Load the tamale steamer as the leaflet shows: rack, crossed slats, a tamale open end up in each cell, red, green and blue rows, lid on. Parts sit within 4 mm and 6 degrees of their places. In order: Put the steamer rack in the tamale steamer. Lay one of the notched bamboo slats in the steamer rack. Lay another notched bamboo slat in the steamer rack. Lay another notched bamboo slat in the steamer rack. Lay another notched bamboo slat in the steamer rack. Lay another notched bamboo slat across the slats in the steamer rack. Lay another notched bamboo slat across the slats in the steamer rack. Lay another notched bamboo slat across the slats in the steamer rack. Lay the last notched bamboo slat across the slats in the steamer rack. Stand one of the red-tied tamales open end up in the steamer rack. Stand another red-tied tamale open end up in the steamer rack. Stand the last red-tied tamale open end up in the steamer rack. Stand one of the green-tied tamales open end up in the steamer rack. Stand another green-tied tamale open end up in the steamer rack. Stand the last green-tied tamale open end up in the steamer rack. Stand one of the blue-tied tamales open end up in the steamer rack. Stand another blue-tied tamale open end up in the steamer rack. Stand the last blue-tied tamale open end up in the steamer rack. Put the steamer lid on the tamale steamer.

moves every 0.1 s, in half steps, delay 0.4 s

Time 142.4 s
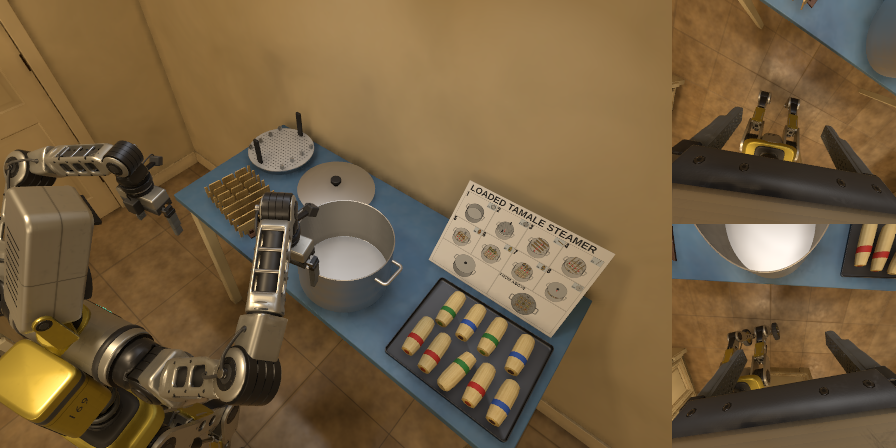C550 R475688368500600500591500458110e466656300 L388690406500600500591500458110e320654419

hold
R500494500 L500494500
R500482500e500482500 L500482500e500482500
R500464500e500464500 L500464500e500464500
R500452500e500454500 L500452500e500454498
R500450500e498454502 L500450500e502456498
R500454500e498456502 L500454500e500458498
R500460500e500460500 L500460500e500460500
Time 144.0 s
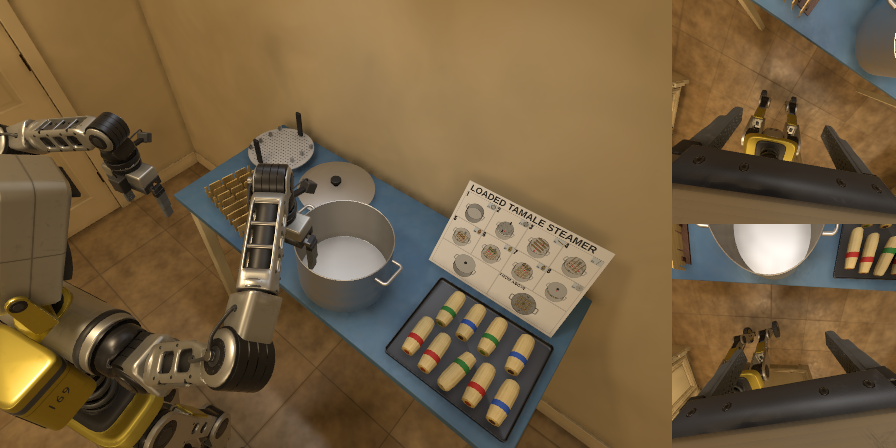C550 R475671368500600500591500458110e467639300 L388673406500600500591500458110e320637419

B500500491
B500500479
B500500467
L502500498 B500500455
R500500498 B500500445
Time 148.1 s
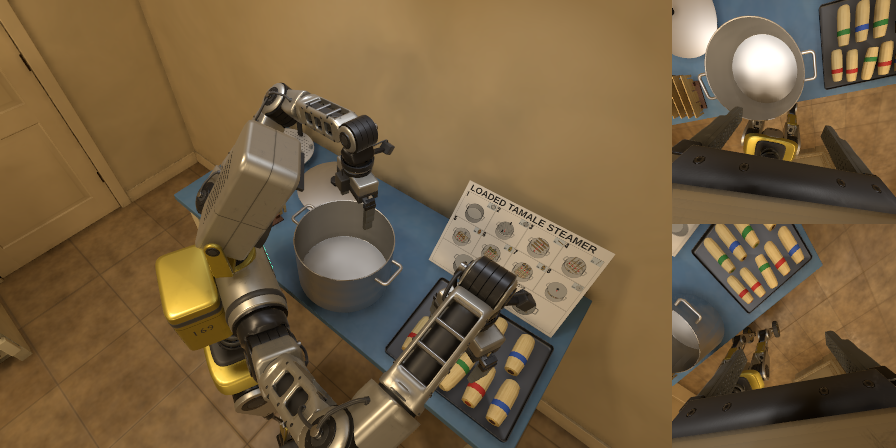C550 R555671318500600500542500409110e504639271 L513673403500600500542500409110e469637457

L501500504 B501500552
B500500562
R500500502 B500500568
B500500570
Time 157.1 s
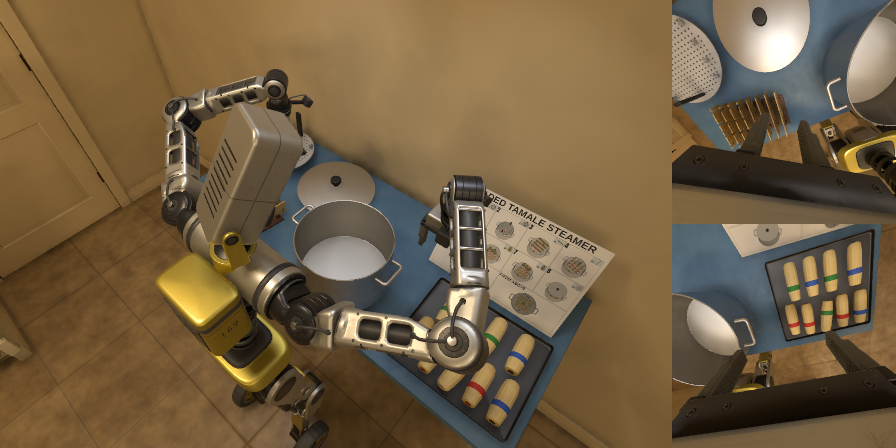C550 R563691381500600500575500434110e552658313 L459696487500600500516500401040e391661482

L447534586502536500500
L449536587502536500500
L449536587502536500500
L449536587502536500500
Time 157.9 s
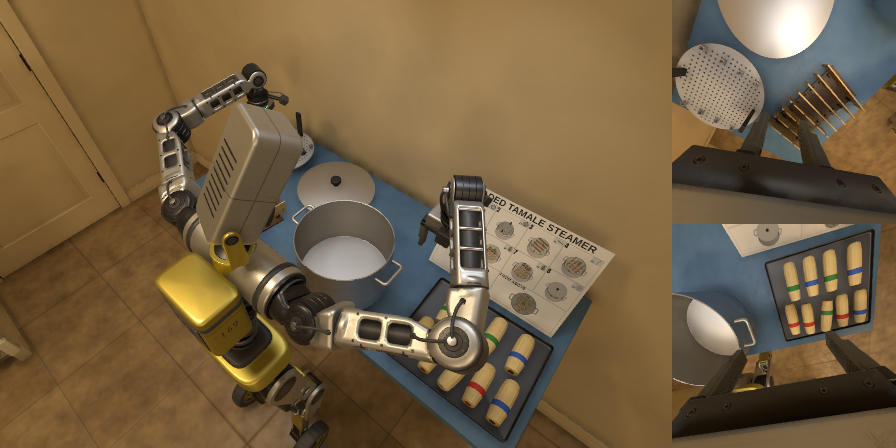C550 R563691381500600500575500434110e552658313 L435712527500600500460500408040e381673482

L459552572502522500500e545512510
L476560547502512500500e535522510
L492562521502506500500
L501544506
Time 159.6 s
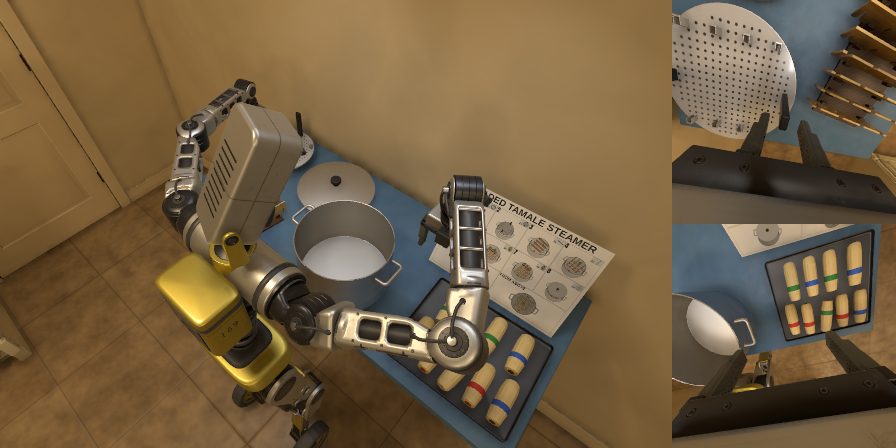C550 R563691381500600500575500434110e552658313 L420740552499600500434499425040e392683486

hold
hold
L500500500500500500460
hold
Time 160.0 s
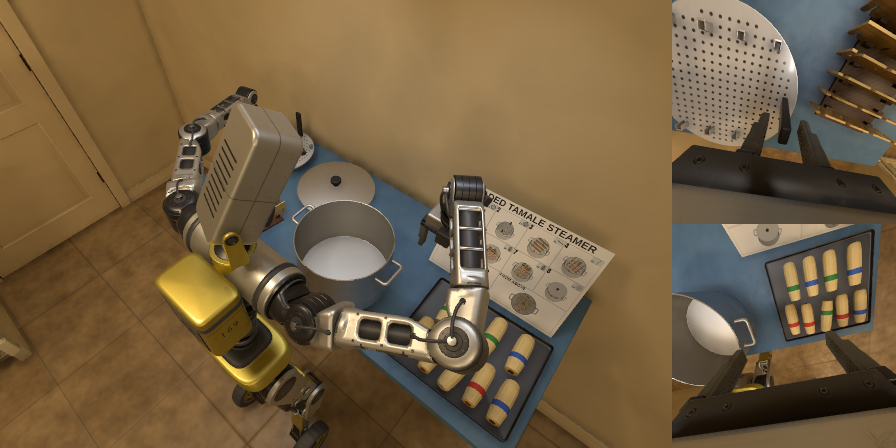C550 R563691381500600500575500434110e552658313 L420746552500600500434500425040e392686486

hold
hold
L500496500
L500476500
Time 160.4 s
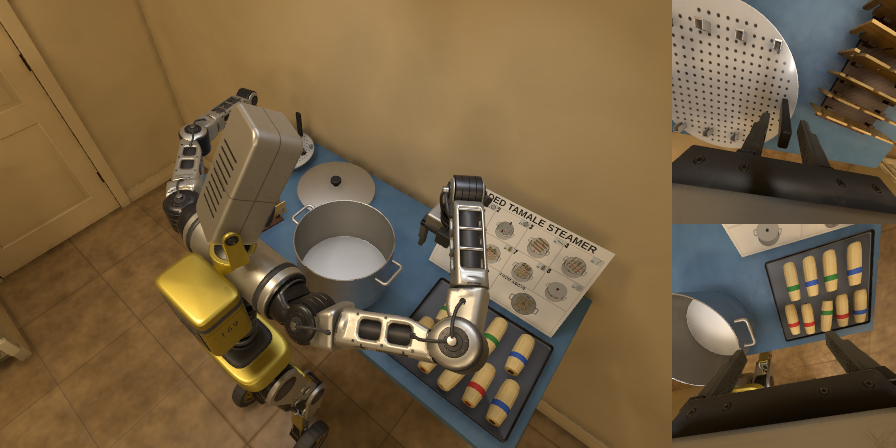C550 R563691381500600500575500434110e552658313 L420748552500600500434500425026e392686486

L500450498
L507418493
L511396482
L519396463e458458487
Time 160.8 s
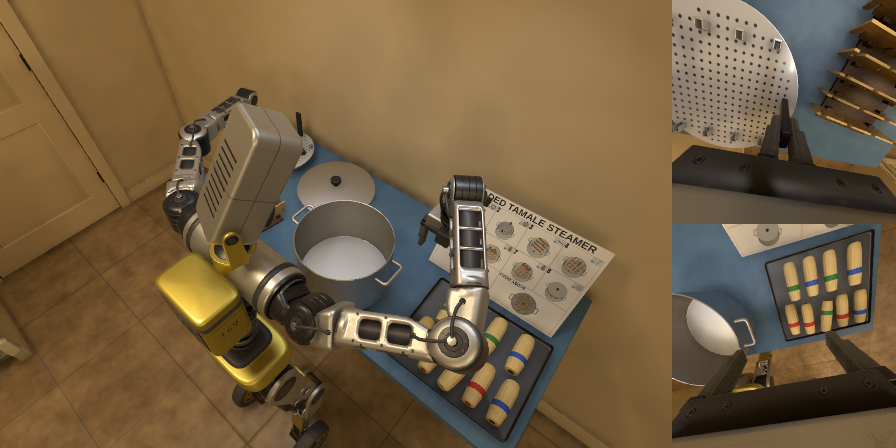C550 R563691381500600500575500434110e552658313 L420747552499600500434499425012e392686486

L526410442503500496500e451464488
L535428425e446478481
L541444412e454486484
L543456404
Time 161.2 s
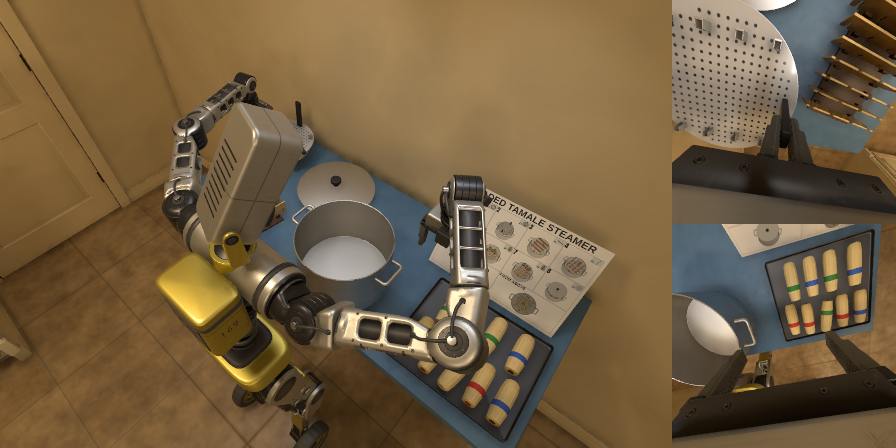C550 R563691381500600500575500434110e552658313 L422729549499600499434498425012e390680485

L543462402
L545462402
L547462402
L547462402
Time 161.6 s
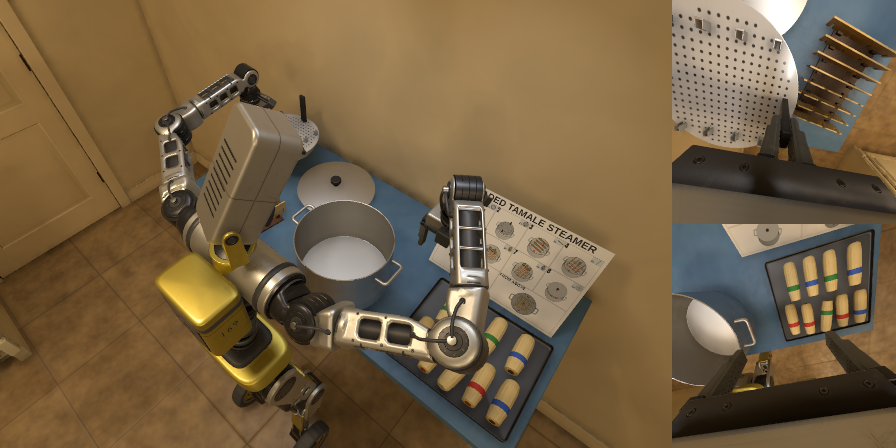C550 R563691381500600500575500434110e552658313 L430714529499600500434499425012e379674481

L545464400e504482499
L545464400e512476500
L547462400
L547462400
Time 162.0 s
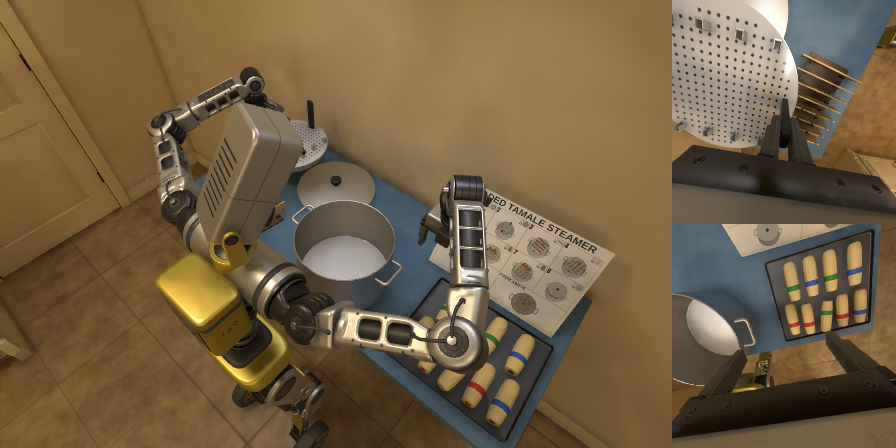C550 R563691381500600500575500434110e552658313 L438707511499600500434499425012e377673480

L547462402
L547462402
L547462400e549458500
L545464400
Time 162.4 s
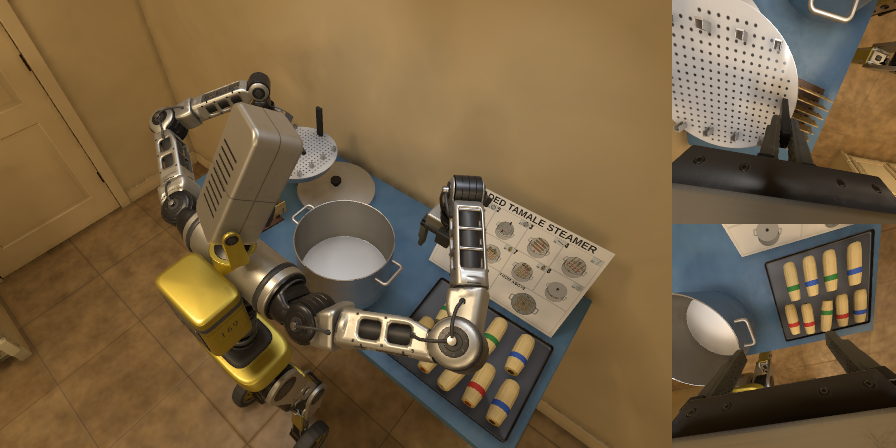C550 R563691381500600500575500434110e552658313 L448700489499600500434499425012e380669481

L545462400
L547462400
L547462400e568448481
L547462400e569446473
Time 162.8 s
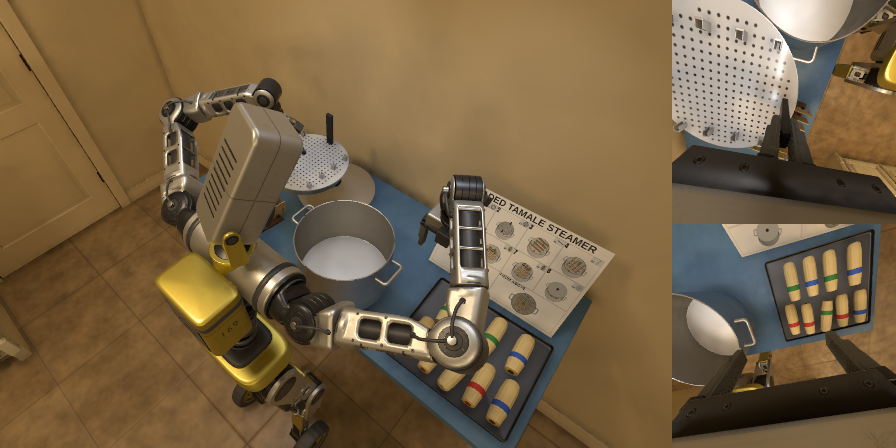C550 R563690381500600500575500434110e552658313 L458691466499600500434499425012e392660481

L545462402e570448467
L545462402e571448461
L545464402e571450453
L545464402e570452445
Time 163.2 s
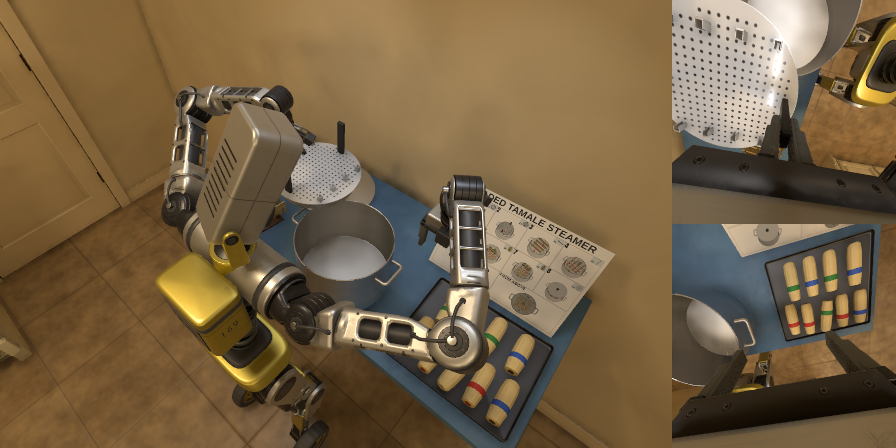C550 R563691381500600500575500434110e552658313 L466684447499600500434499425012e403652479

L545470402e567456440
L545490402e565466440
L542518410e562480446
L529552436e548500470
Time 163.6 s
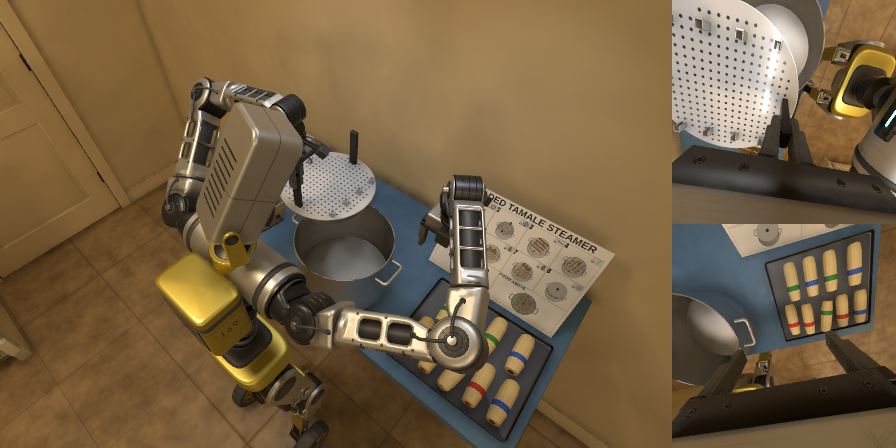C550 R563691381500600500575500434110e552658313 L476677426499600500434499425012e419641471

L518576465e532512491
L506564487
L500538498
L500514500
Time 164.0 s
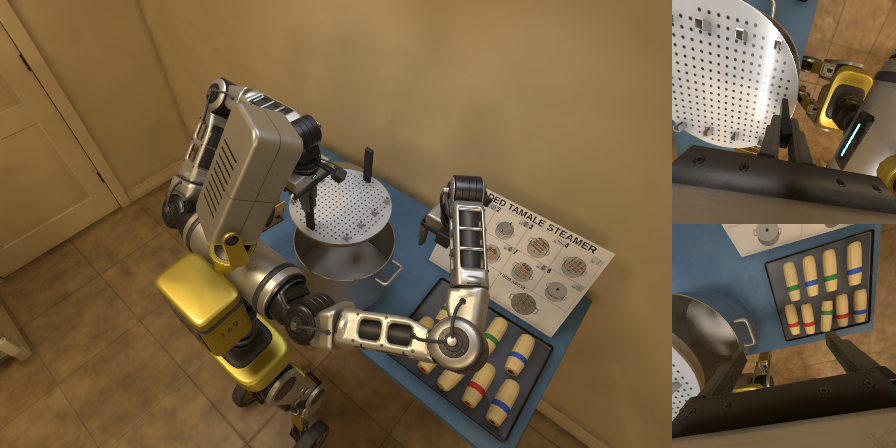C550 R564691381500600500575500434110e552658313 L485677406499600500434499425012e434634458

hold
L502498502
hold
L500498502
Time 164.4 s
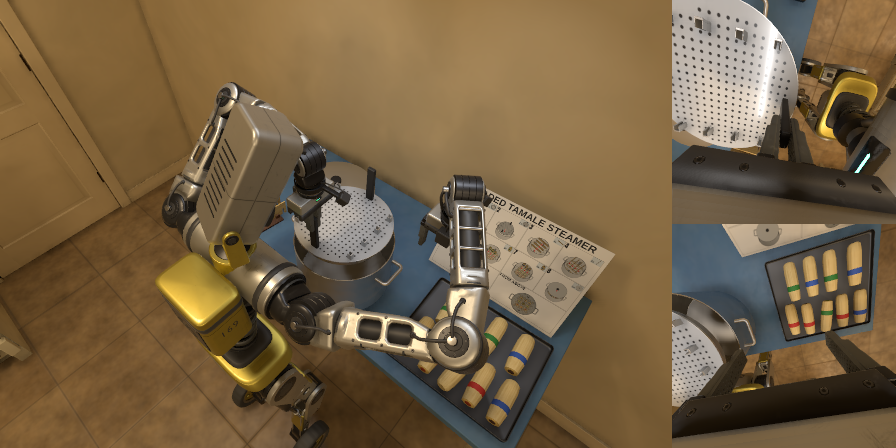C550 R563691381500600500575500434110e552658313 L486689402499600499434499425012e439637457

L500498500503500496500
L500510500
L502530500
L502548502
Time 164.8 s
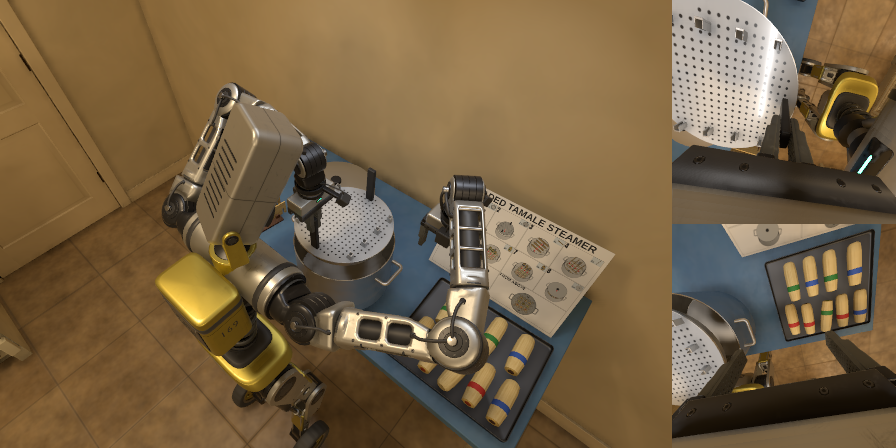C550 R563691381500600500575500434110e552658313 L486690403499600499434499425012e439637458

L500554500504500499500
L500564500e516516503
L500582500e519522505
L500598502e525530506
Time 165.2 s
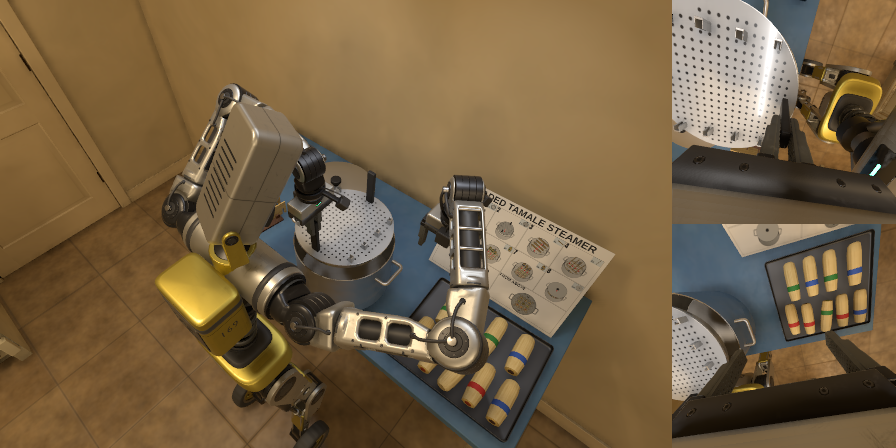C550 R563691381500600500575500434110e552658313 L486694403500600499434500425012e440638458

L500606500e530534503
L500606500e533536497
L500604500e533536495
L500590500e532534493
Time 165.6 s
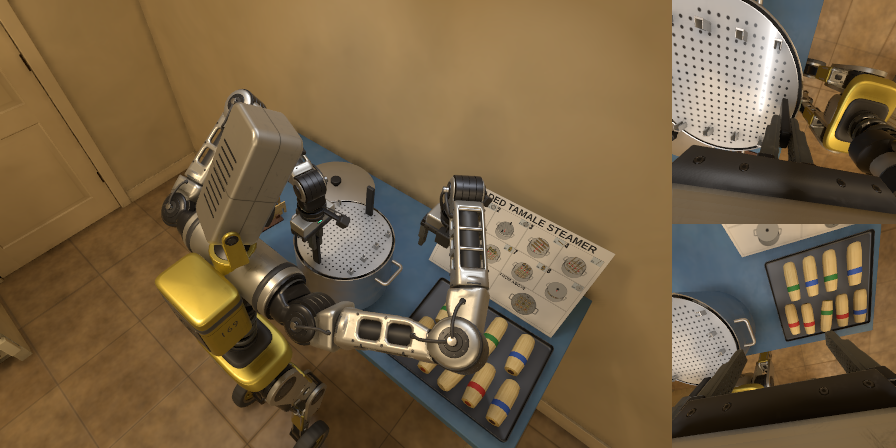C550 R563690381500600500575500434110e552658313 L486714403500600500434500425012e445645460

L500570500e526526492
L500550500e520518491
L500536502e513512494
L500526502e509508495
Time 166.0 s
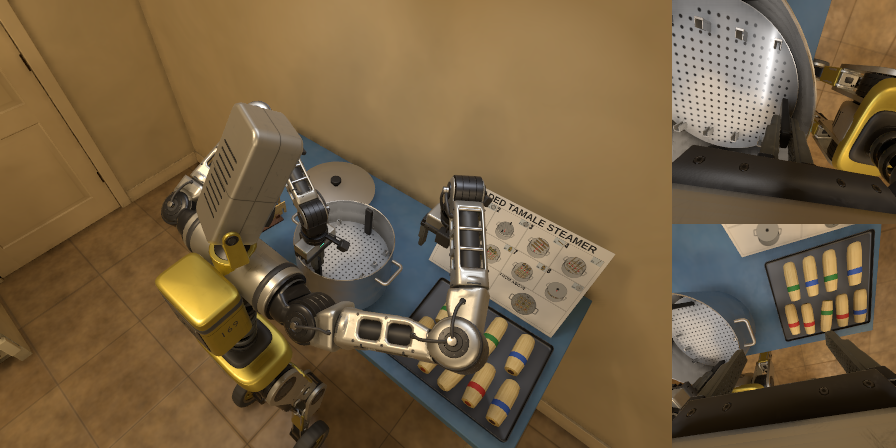C550 R563691381500600500575500434110e552658313 L486734403500600500434500425012e451652460

L502518500e507506497
L502510500e505502497
Le502498498
hold
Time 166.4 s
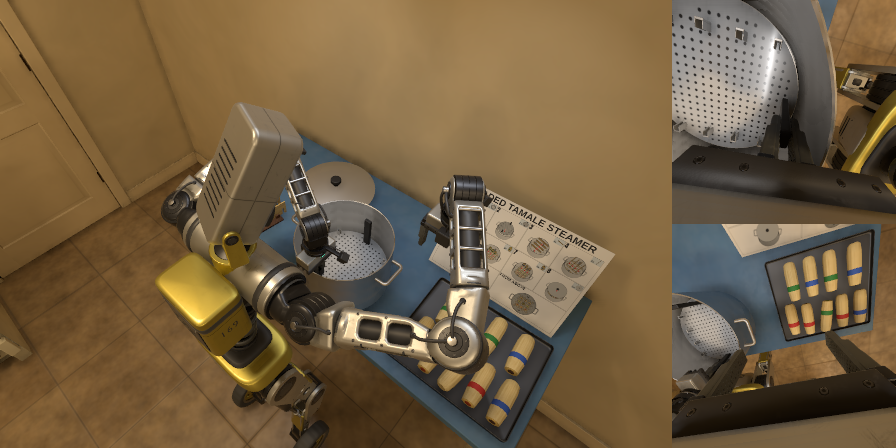C550 R563691381500600500575500434110e552658313 L486746403500600500434500425012e456658459

hold
R500500500 L500498500
hold
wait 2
L500500500500500500510
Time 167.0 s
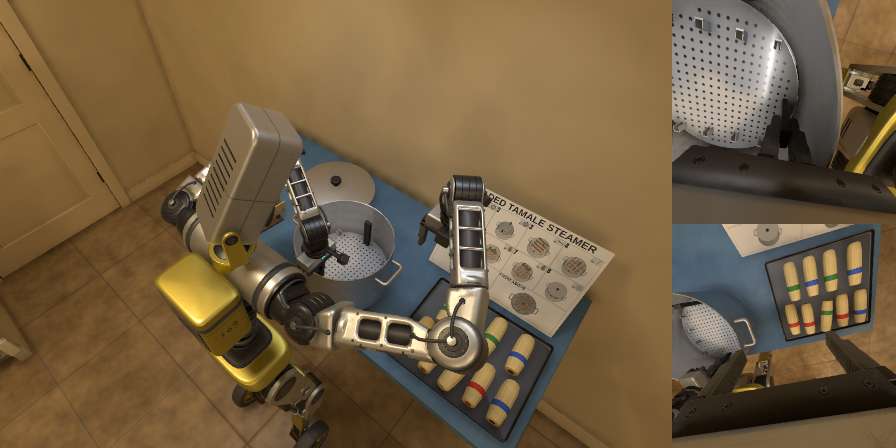C550 R563691381500600500575500434110e552658313 L486746403500600500434500425012e456658459

hold
hold
L500484502
L500464502
L500436502500498500500
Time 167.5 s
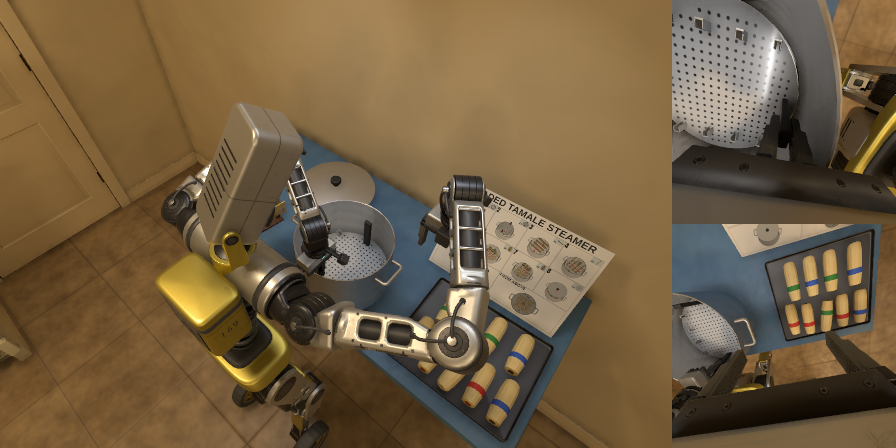C550 R563690381500600500575500434110e552658313 L486746402500600500434500425022e456658459

L497412504500496500500
L487404518500490500500e449452516
L471412538500482502500e431454527
L453442559500474502500
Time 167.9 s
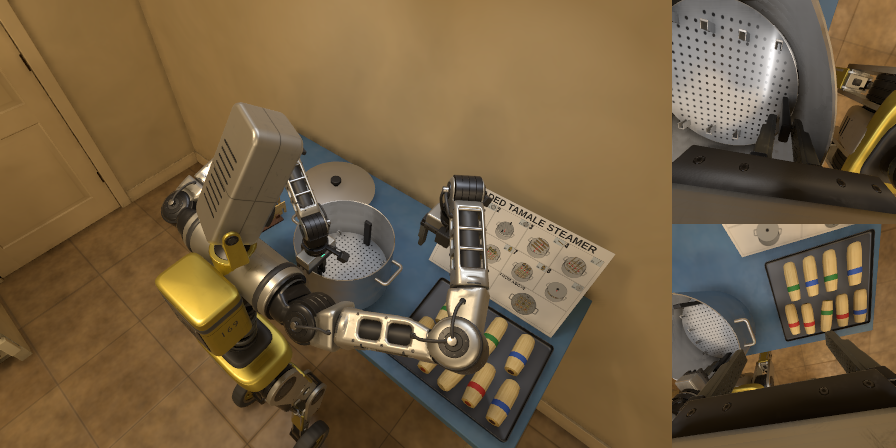C550 R563690381500600500575500434110e552658313 L486741403500600500434500425022e453655460

L441474575500468500500
L437500583500466500500
L435516584500466500500e397512545
L435522584500466502500e394518539
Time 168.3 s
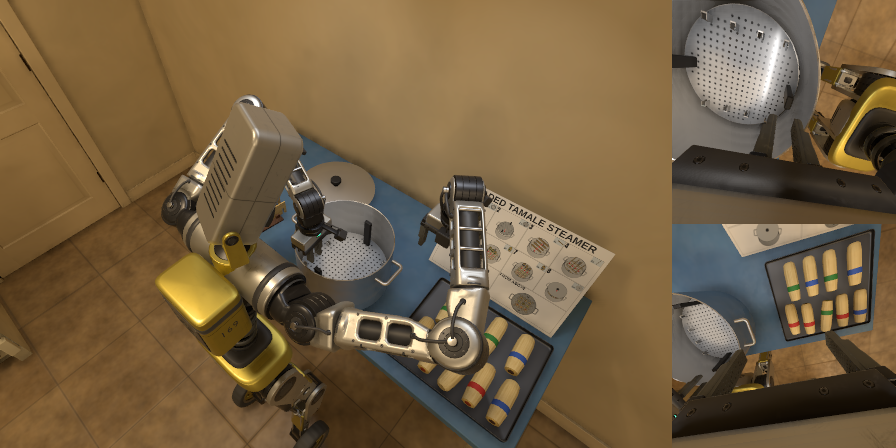C550 R563691381500600500575500434110e552658313 L482722408500600500442500418022e439646466

L435522584502466502500e391526532
L435524584502466500500e387534523
L435522584502466500500e384540515
L435522584500466500500e382546504
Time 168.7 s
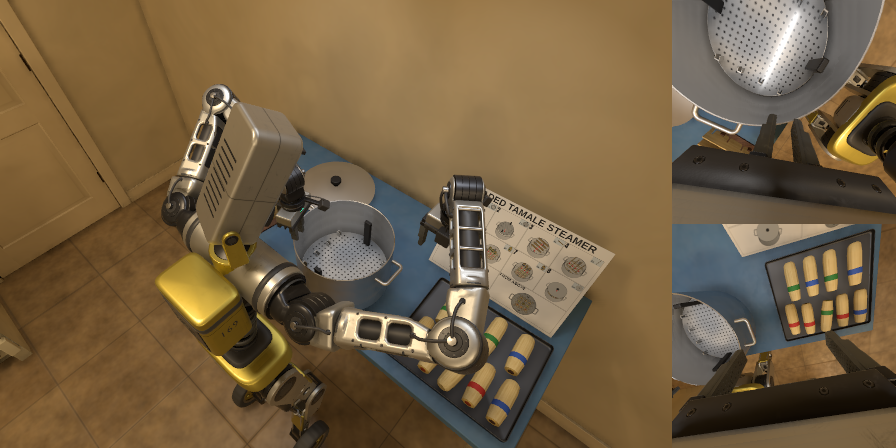C550 R563690381500600500575501434110e552658313 L470722424501600500462500408022e422648474

L437522585500466502500
L437522585502466502500
L437522587502466500500
L435522586502466500500
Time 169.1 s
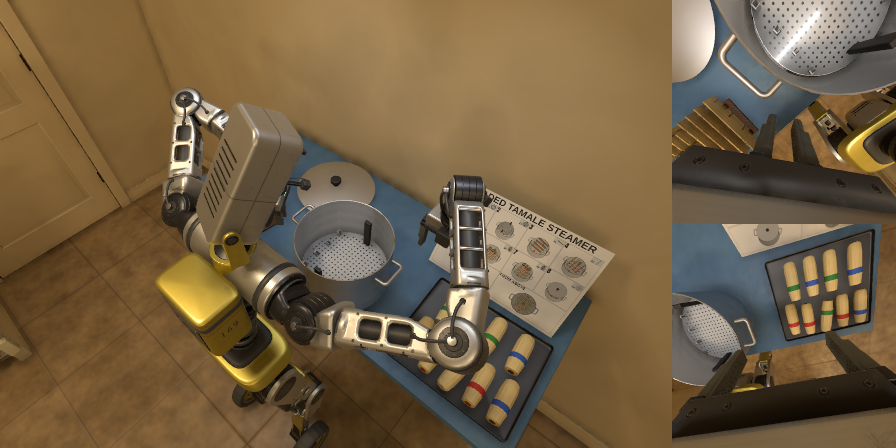C550 R563691381500600500575501434110e552658313 L456727442500600500486500401022e397655480

L435522586502464500500
L435524586502464502500
L435524586502466502500
L435522586502466502500
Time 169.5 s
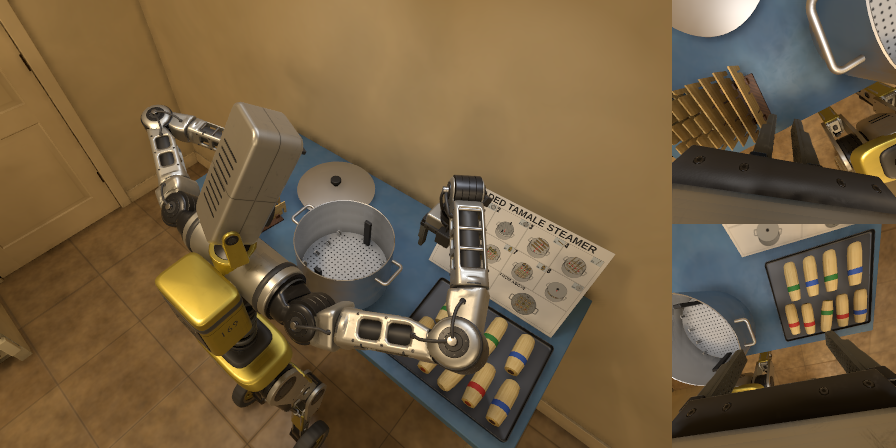C550 R563691381500600501575501434110e552658313 L442731460501600499512499401022e372667477

L434522588502466502500
L434522588502468500500
L437524587502470500500
L450542571502478500500
